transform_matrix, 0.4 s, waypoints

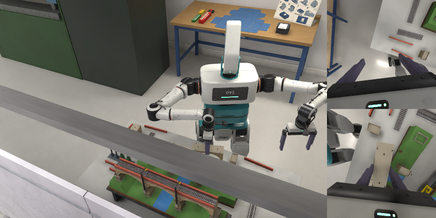R 369 -140 170, 0 0 -100, 98 -17 0, 56. L 422 319 221, 0 0 -100, 0 -100 0, 128. Base. Camera 1508 -256 1444, -76 -8 -64, -4 100 -8
right matrix: 0.174 0.985 -0.001 0.369 0.985 -0.174 -0.001 -0.140 -0.001 -0.001 -1.000 0.170; gripper: 0.056
left matrix: 1.000 0.001 -0.003 0.422 0.001 -1.000 0.000 0.319 -0.003 0.000 -1.000 0.221; gripper: 0.128
base: 0.000 0.000 0.000

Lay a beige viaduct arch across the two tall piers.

right matrix: 0.174 0.985 -0.001 0.370 0.985 -0.174 -0.002 -0.140 -0.002 -0.001 -1.000 0.170; gripper: 0.048
left matrix: 1.000 0.001 0.000 0.421 0.001 -1.000 -0.001 0.318 0.000 0.001 -1.000 0.222
base: 0.003 0.000 -0.178
